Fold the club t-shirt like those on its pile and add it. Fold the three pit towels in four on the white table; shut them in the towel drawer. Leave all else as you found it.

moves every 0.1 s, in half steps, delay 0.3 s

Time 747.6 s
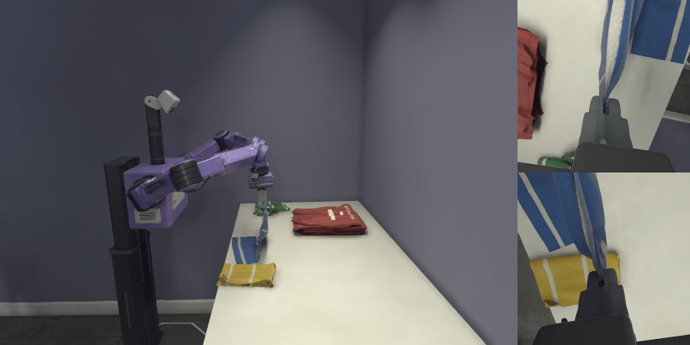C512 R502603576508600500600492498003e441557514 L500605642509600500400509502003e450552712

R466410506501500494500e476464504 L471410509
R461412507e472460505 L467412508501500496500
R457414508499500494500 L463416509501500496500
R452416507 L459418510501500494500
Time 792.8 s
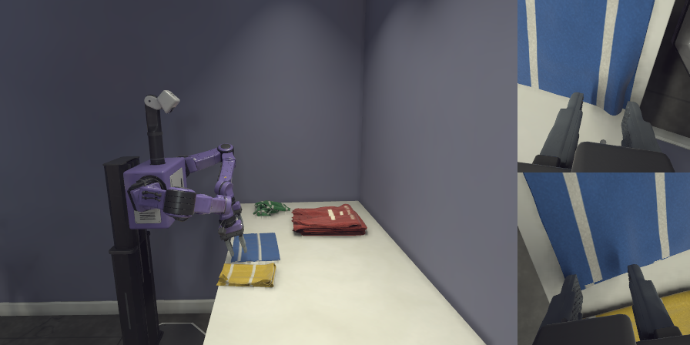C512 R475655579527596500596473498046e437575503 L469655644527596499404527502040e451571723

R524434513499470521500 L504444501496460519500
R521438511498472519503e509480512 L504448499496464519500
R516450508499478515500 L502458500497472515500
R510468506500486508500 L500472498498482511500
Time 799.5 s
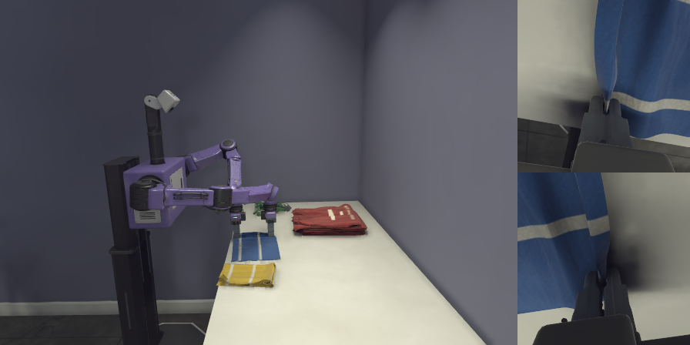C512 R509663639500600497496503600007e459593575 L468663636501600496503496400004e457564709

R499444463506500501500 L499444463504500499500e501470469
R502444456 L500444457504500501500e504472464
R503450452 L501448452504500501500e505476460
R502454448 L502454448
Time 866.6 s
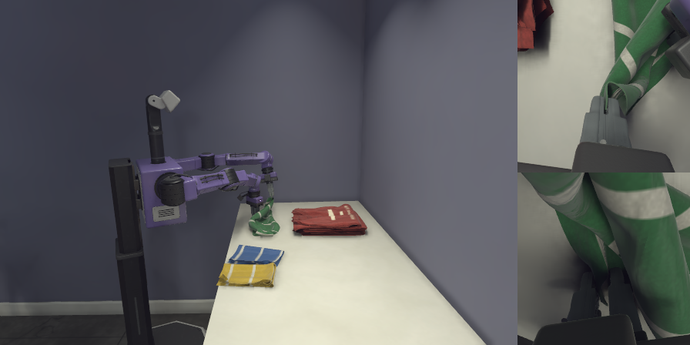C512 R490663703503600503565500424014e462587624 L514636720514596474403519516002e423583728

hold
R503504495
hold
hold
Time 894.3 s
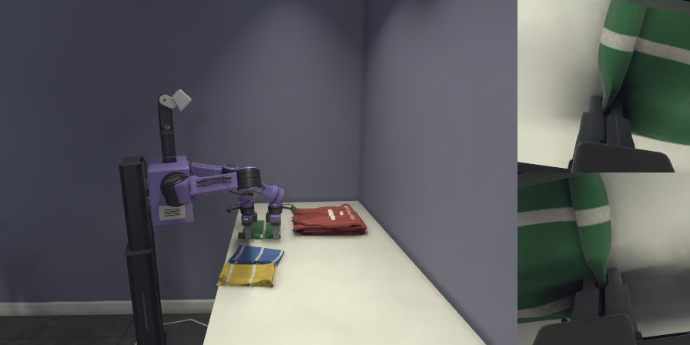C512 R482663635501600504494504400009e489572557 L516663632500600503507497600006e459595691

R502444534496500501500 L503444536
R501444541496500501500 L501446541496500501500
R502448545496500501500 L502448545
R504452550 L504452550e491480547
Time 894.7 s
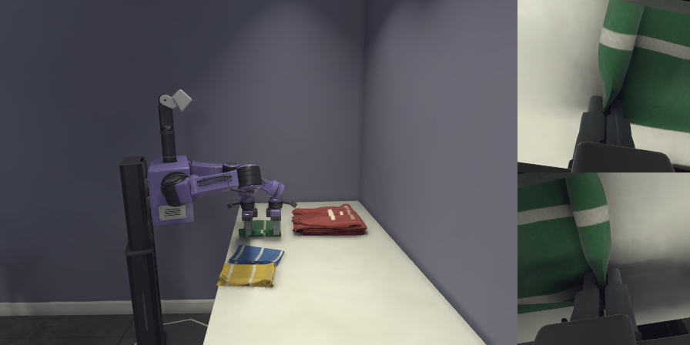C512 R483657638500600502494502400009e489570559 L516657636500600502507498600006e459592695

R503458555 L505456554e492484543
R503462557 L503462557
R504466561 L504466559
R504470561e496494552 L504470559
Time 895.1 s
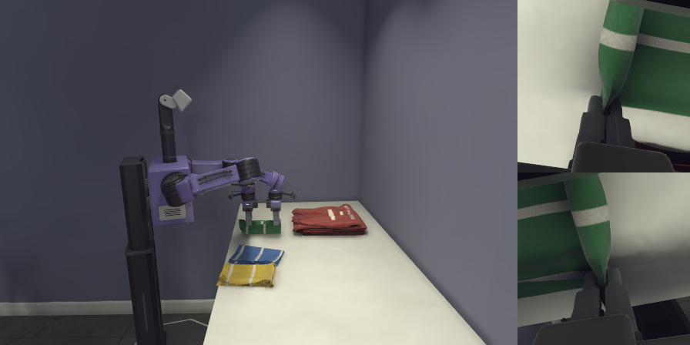C512 R483649644500600500494500400009e488565565 L517649642500600500507500600006e459588702

R502476551e496498544 L502478551
R501484539e497500532 L501484539
Re498500517 L501492522
hold
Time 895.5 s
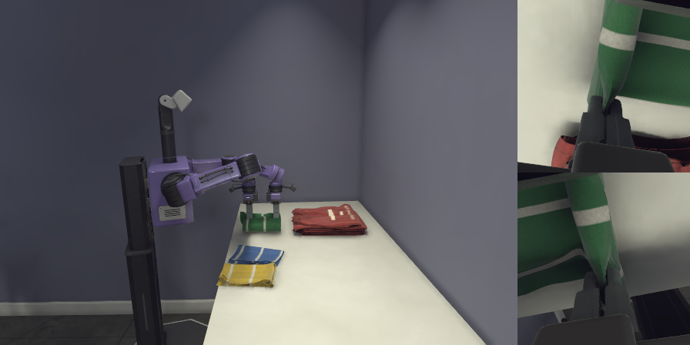C512 R484643655500600500494500400009e487563574 L517643653500600500507500600006e457585710

R500498502
hold
hold
R500500510498500499500 L501500512494500499500
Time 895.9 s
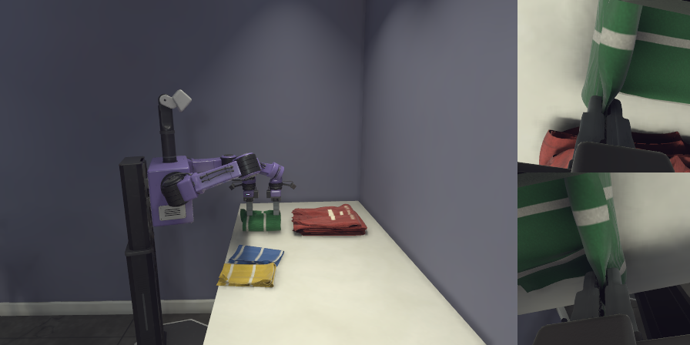C512 R484641659500600500494500400009e487563578 L518641657500600500507500600006e456584713

R501502522494500499500 L501502522486500501500
R503506536492500500500 L503504538476500502500
R503508549490500500500e489514564 L503508547469500501500e471536558
R502514553488500501500 L504512552466500502500
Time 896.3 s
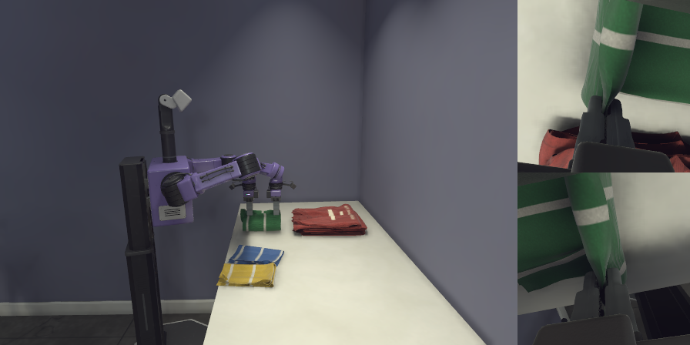C512 R484641660500600500494500400009e486563579 L518641657500600499507501600006e455584713

R502516553488500501500 L504516552464500503500
R503518549488500501500 L504518550464500503500
R503520547488500501500 L503522549464500503500
R502524545488500501500 L504524544464500503500
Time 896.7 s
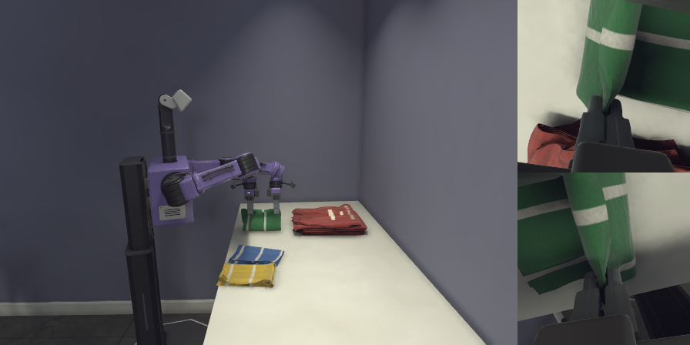C512 R485643667499600493494493400009e485565589 L518643665499598482507518598006e451589722

R504528542489500498500 L504528542464500503500
R503532540489500498500e472542562 L503532540464500503500
R503538538489500498500 L503536538462498503500
R503540538490500500500 L503542536464500503500
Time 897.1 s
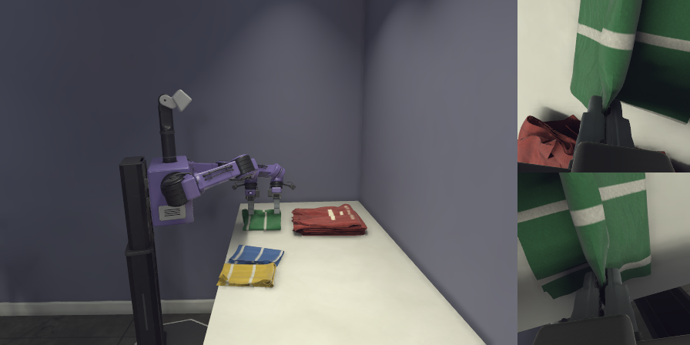C512 R485646674498599487494487401009e480568601 L519646672497593464506536593006e445595730

R504542536490500500500 L502544534464500503500
R501536529492500500500e468560547 L501538529471500501500
R500528518494500499500e480562527 L501528520480498501500e492520500
R500516508e490546511 L500516510487498499500e493522497
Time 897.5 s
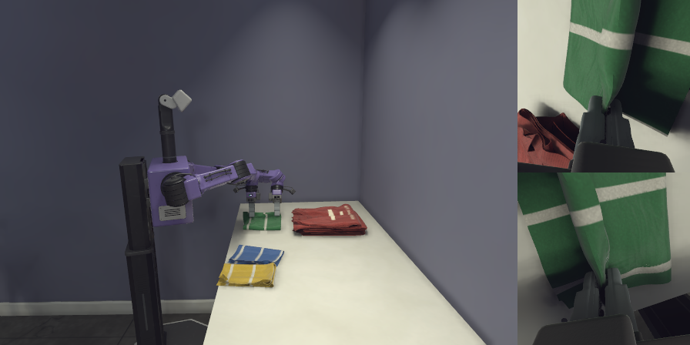C512 R486652681499598480494480402009e475576612 L519652679496583445505555583006e441602733

R502508501
L498502500498500500500
hold
hold
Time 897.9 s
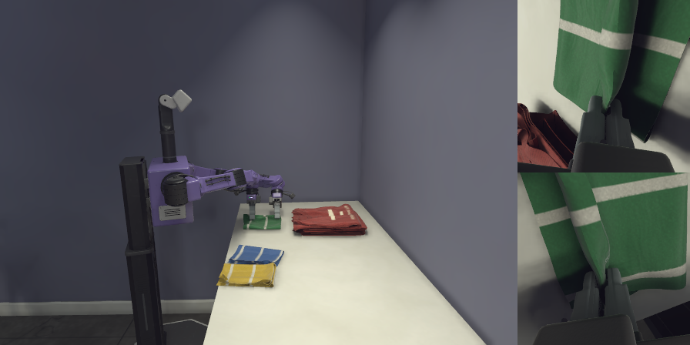C512 R486657685498597476494476403009e471585618 L520657683496575433505567574006e439607733

hold
hold
R499494506504500499518 L501492496500500500520
R499486513510500500540 L501484494500500500540
R501480520514500499526 L501476494500502500537
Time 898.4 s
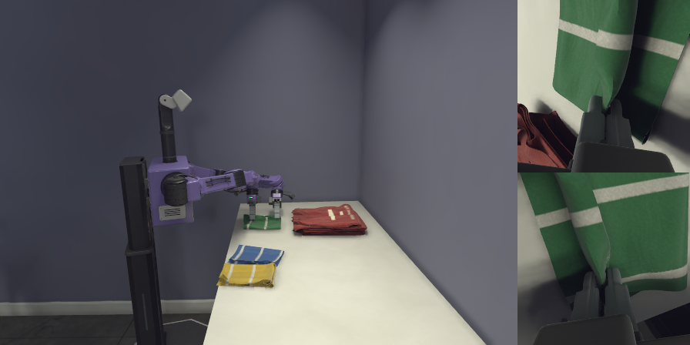C512 R486657685498597476494476403009e471586618 L519657683496574433505567574006e439608733

R501476520514500499500 L500474500500502500508
R500472516514500499500 L499476515504500499500
R498466511512500499500 L501478529508500500500
R497456503512500499500 L500472541514498499500
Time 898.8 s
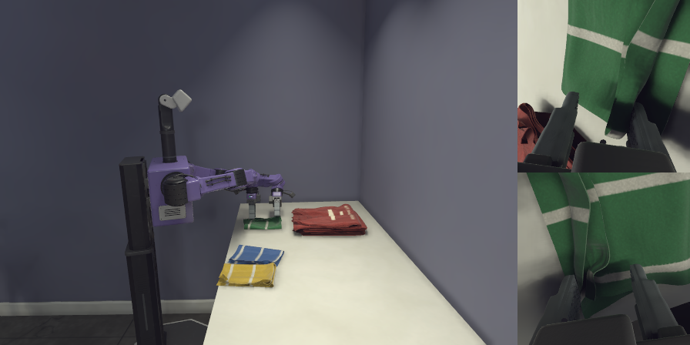C512 R486655687499598481493481402050e472585617 L519655682496574433505567574049e439607733

R496448499515498501500e527470465 L498464544518496500500
R490450492513496501500e528474461 L497460540525490500500
R486456485510492500500 L495464532532482503500
R478462476506490501500 L494464526536478504500
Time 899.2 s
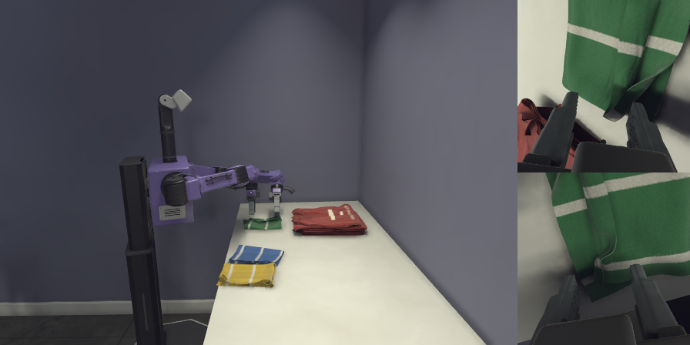C512 R486650689500599487493487401050e474581614 L520651686496577436505564577049e439604734

R472466470506490501500 L491462525538478503500
R464464461506490501500 L487456524538478503500e492460516
R459462456506490501500 L485452522536478504500
R453462451506490501500 L484448520536478504500
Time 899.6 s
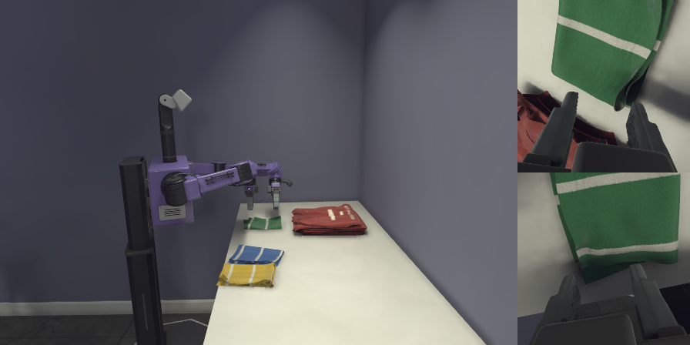C512 R484643687500600494497494400050e478576607 L519645692500586449498551586049e437598739

R453464450504490501500e519472442 L484448520533478502500
R459470458504492501500 L486454518529482501500
R470478468 L489466513521488501500
R483486481 L494480508
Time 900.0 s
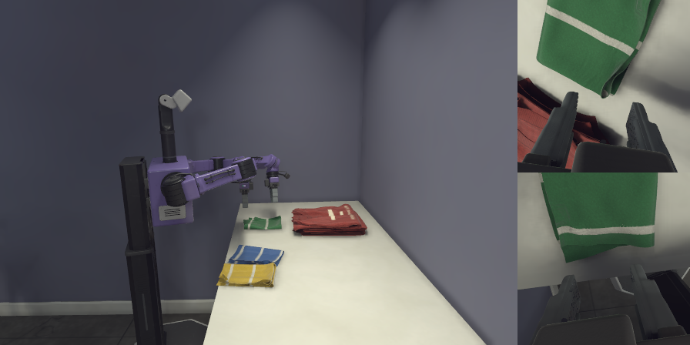C512 R476636679500600499504499400050e482570598 L516636696504596471483529594049e436590741

hold
L498498500502498501500
hold
hold
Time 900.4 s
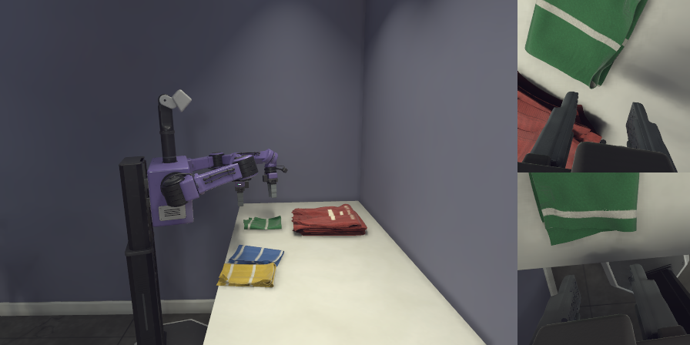C512 R472632674500600500506500400050e484567592 L515631698505598483477518596049e436584742

hold
B496500500
B483500500
B467500500
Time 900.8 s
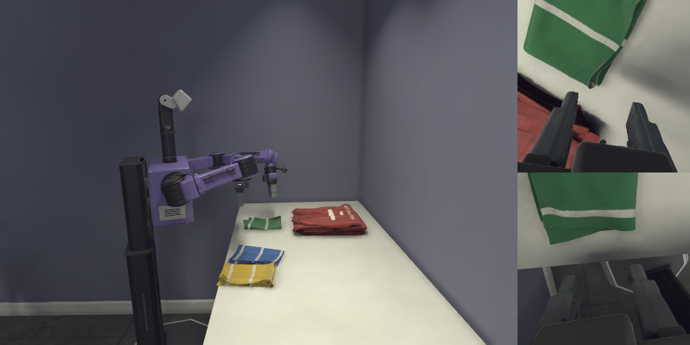C512 R472632674500600500506500400050e484567592 L514631698504599484476517596049e436584742

B457500502
B456500503
B463500502
L507504503 B478500502
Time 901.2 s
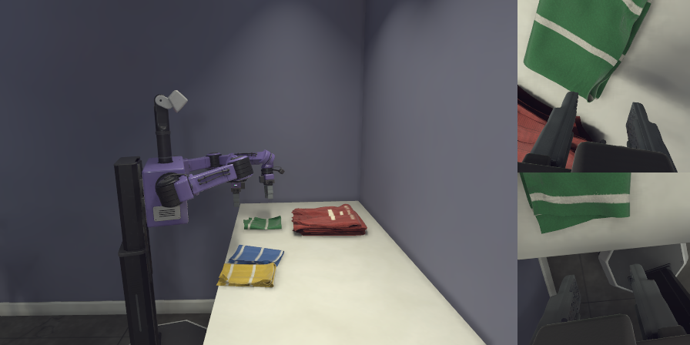C512 R464633672499600500506500400050e477567590 L507632696504599483476517596049e430584740

hold
hold
hold
hold
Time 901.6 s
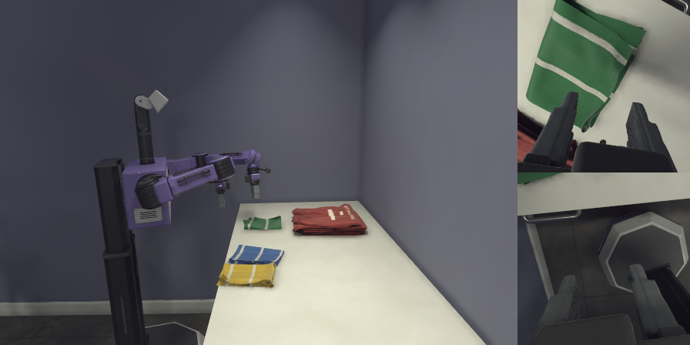C512 R448631668501600500506500400050e462567586 L491630692505599484476517596049e414584736

hold
hold
hold
hold
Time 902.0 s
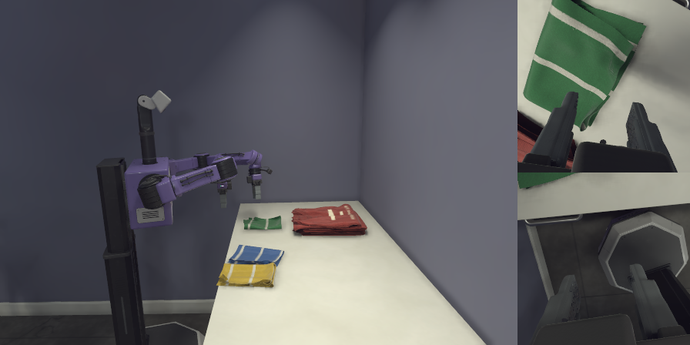C512 R450632669500600500507500400050e463567587 L493631693504599484476517595049e414584736

hold
hold
hold
R500492500e500492500 L500492500e500492500
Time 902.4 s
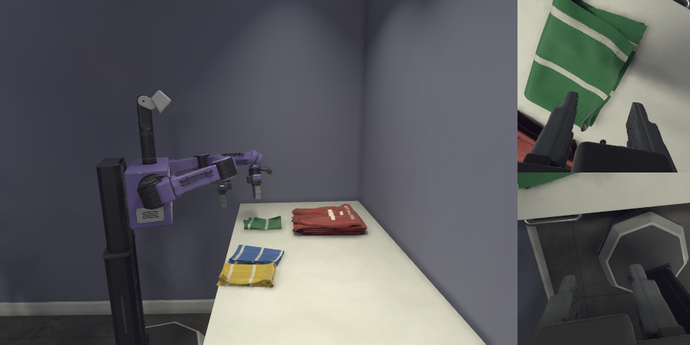C512 R450632669500600500506500400050e463567586 L493631693504599484476517596049e414584736

R500480500e500480500 L500480500e500480500
R500464500e500464500 L500464500e500464500
R500450498e500450500 L500448498e500452500
R500436498e498440500 L500436498e500440500
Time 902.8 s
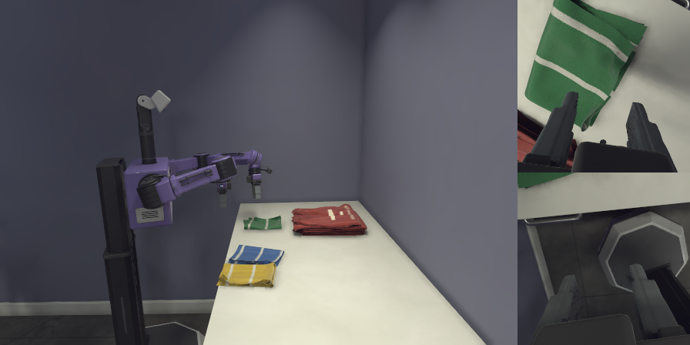C512 R450631669500600500506500400050e463567586 L493630693504599484476517596049e414584736

R500434500e498438499 L500434500e500440500
R500442500e498444500 L500442500e500444500
R500446500e500448500 L500448500e500450500
R500450500e500448500 L500450500e500448500
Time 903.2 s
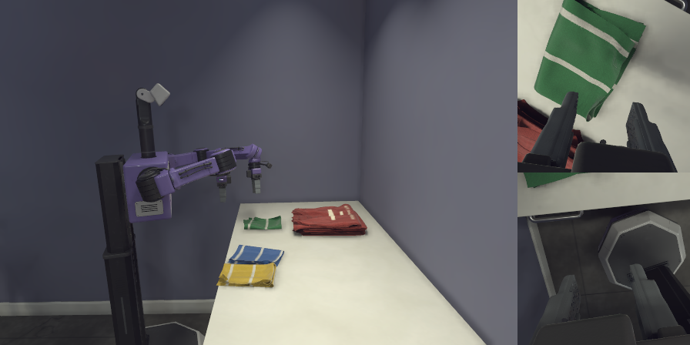C512 R450623669500600500506500400050e462559586 L493621693504599484476517596049e414577736

R500448500e500448500 L500448500e500448500
R500448500e500448500 L500448500e500448500
R500446500e500448500 L500446500e500448500
R500450500e500450500 L500450500e500450500
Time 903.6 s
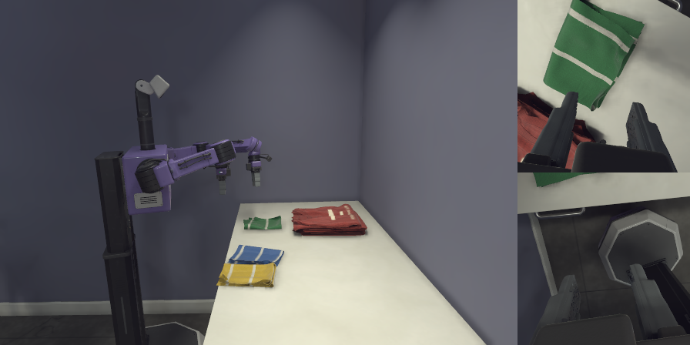C512 R450614669500600500506500400050e462550586 L493612693504599484476517596049e414567736

R500452500e500452500 L500452498e500452500
R500454500e500454500 L500454498e500454500
R500456500e500454500 L500456498e500454500
R500462500e502460501 L500464500e498458500
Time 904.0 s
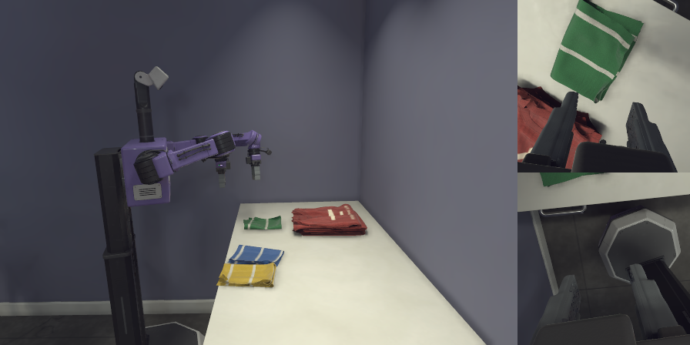C512 R450606669500600500506500400050e462541586 L493604693504599484476517596049e414559736

R500476498e502472501 L500476500e498470500
hold
hold
R500498500
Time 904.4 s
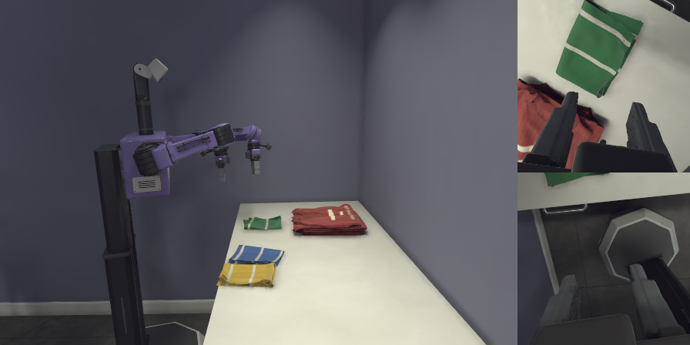C512 R450598669500600500506500400050e462534586 L493597693504599484476517596049e414551736

hold
hold
hold
R506502480 L488502501500492500500
R513508458 L476508504502482501500
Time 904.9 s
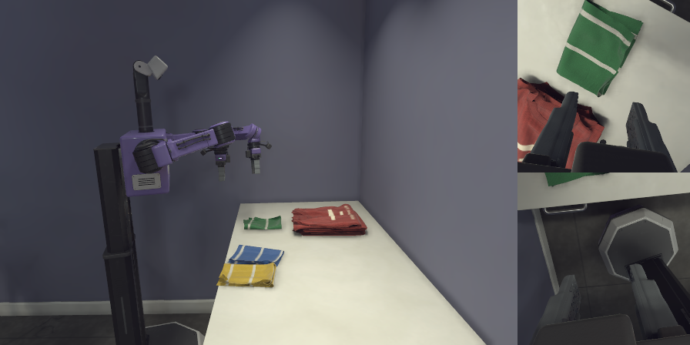C512 R450597669500600500506500400050e463532586 L493596693504599484476517596049e414549736

R522512429e521504431 L460516505502470501500
R528516409e522506410 L451520503503462503500
R531520398e521512396 L446526505503456503500
R532522394e514514396 L444530505503454503497
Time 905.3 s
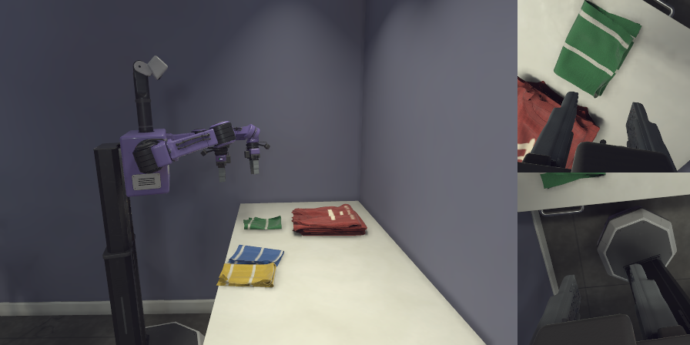C512 R451598665500600500507500400050e463532584 L491597693505599484470516594049e413549737

R530522394e508514395 L444534505505452503500
R528522395e501514393 L444536505505452505500
R525524397e495516394 L444538505503454505500
R523526398e489518402 L446540505503454503500
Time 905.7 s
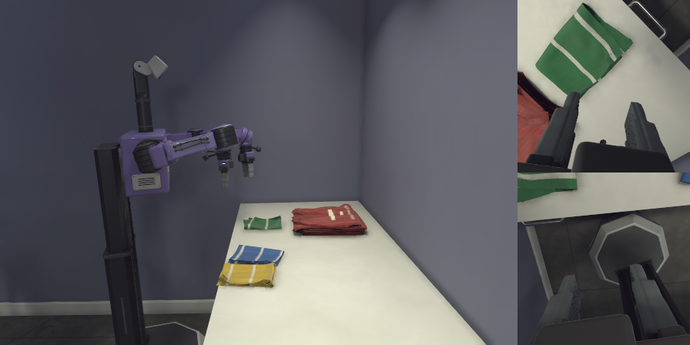C512 R457601648500600501506501400050e467533568 L482601694507599488448514584046e406549742

R519526399e483520403 L448542504503454503500
R515526400e477520403 L448546504505454503497
R514528394e468522399 L445552503502454501500
R514532386498502500500e458524393 L441560502502456500500
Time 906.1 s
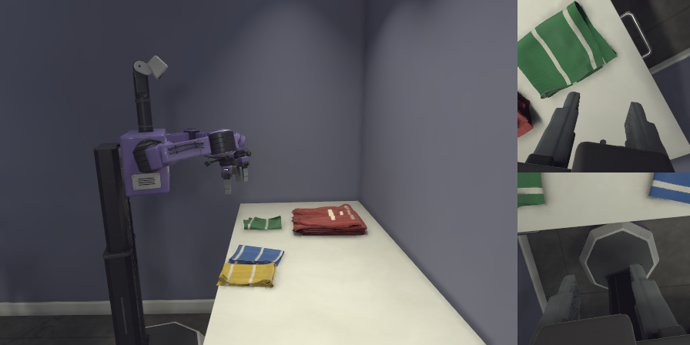C512 R461605633500600501506501400050e467536550 L474607695508599492429511569046e400549746

R512536380e446528387 L436572499499458496500
R510540376500504500500e434534386 L436580499499460494500
R508544377500504500500e424536389 L436590497497460495500
R507542383498504500500 L440588498497462495500
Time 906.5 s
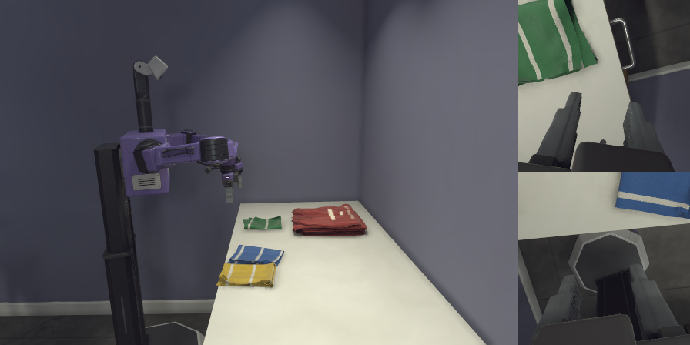C512 R464610613500600500506500400050e462540533 L464617696509599496411510545043e394551749

R505530417 L456566498499472496500e482502504
R503518454498502500500 Le500472502
L494512499500494498500e518450498
Le521438495
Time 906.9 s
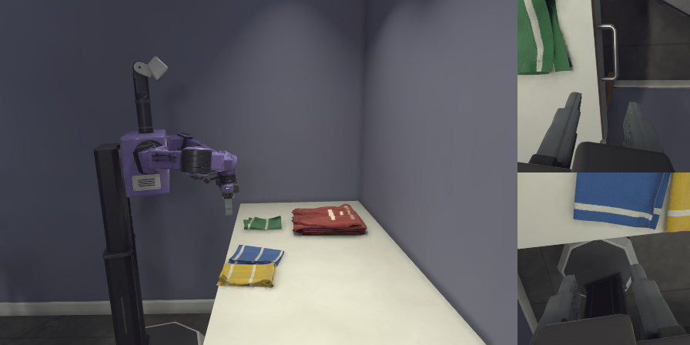C512 R465617593500600501504501400050e450546514 L453631695513599497404514524043e387556752

Re500504502 Le528436489
R500498500 Le528430487
Le531428482
Le537422473
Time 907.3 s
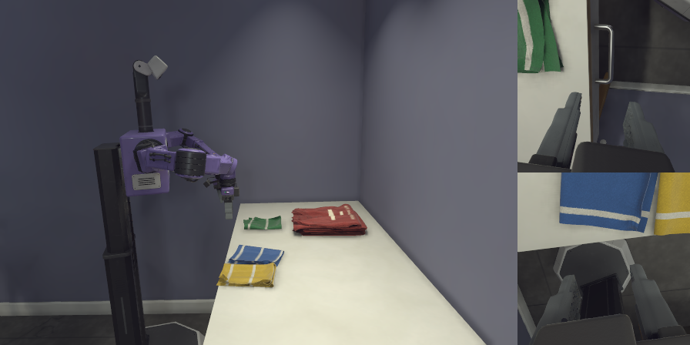C512 R465619590500600500503500400050e446546510 L452634695515599498403515520043e388550751

Le538418468
Le540412460
Le543410449
Le547410437
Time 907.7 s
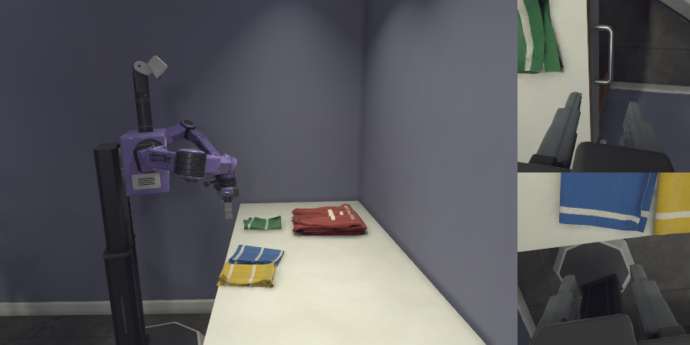C512 R465618590500600500503500400050e446547510 L452634695515599497403515520043e393538749

Le548412427
Le548414419
Le546420409
Le545428403
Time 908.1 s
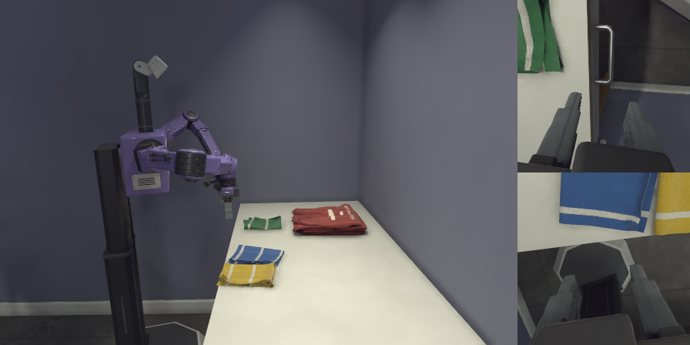C512 R465618590500600500503500400050e446547510 L452634695515599497403515520043e400524741

L499500502e542438400
Le538448400
Le531460406
Le526472418
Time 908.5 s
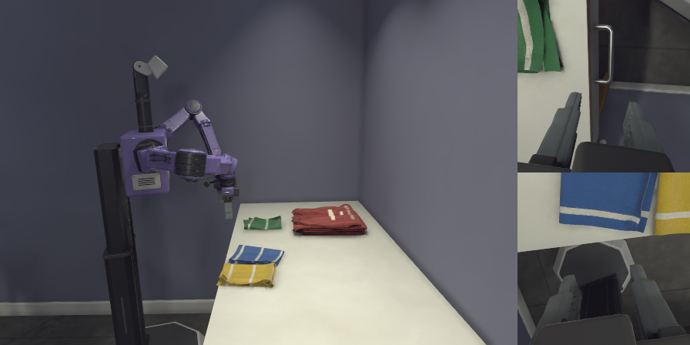C512 R465618590500600500503500400050e446547510 L452634695514599497403515520043e408510727

Le519480434
Le516486447
Le512490456
R501502494 L498504500500498500497
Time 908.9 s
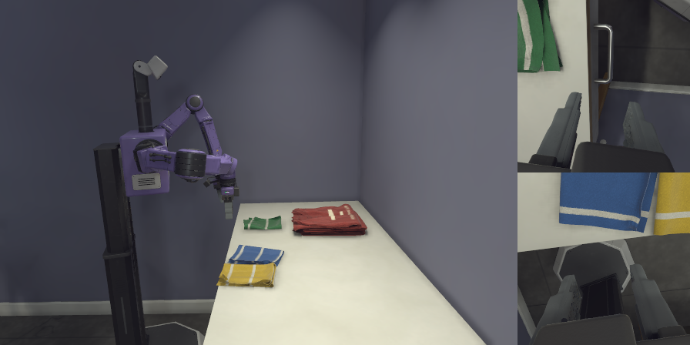C512 R465619590500600500503500400050e446547510 L451634695514599498403515520043e414503711

R501514463500502500500 L485532499500486498500
R503528425 L471566499499472494500e559542410
R502538395500504500500 L465594498499470486500e580574380
R499542383500504500500 L470604497498476476500e582602386
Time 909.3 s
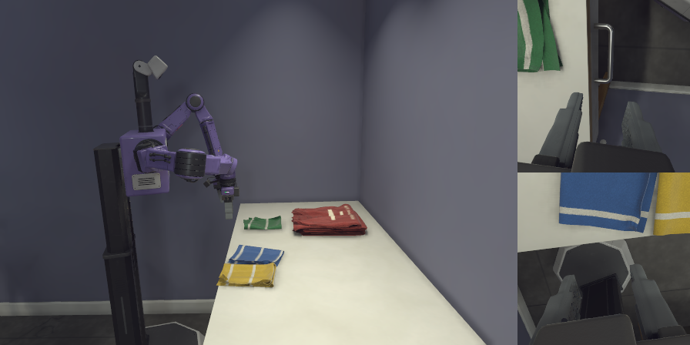C512 R465619589500600500503500400050e446547510 L451635695515599498403515519040e416501703

R496542382500504500500 L479608497498486466500e575626418
R495540386500504500500 L484610500498494457500e565644470
R496536396498506500500 L488606503499498453500e552650512
R497534402 L493598504501500452500e536650547
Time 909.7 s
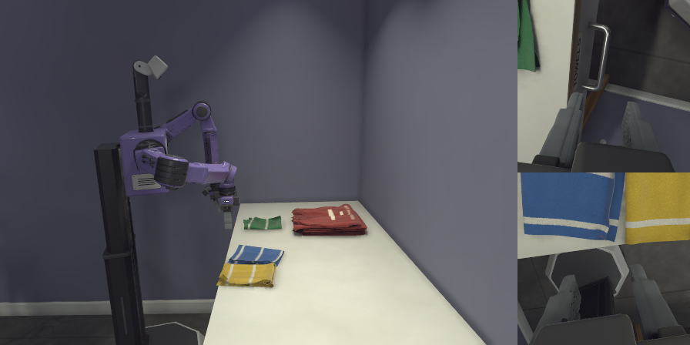C512 R466625572500600501501501400050e433550500 L446650695523597499403523504040e427511687

R494534399 L503594503501500454500e521648555
R493534395 L511590502500498459500e508642541
R490528408 L518572500500498467500
R490520432 L520548499500500475500
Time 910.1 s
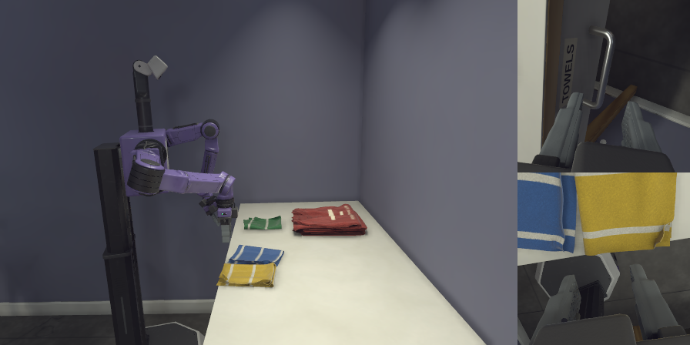C512 R465631555500600500499500400050e416552493 L445667695547588498412547502040e437534685

R493512463 L516526500500500484500
hold
hold
R500500498
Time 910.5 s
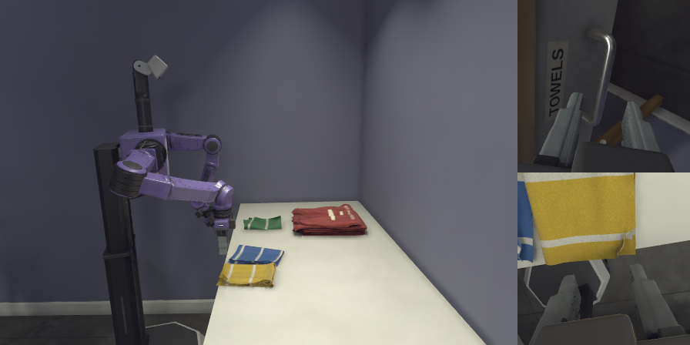C512 R464635541500600500498500400050e403553490 L448679695563578499422563502040e438554690

hold
hold
L506508501500500500497
L513518501500500500491
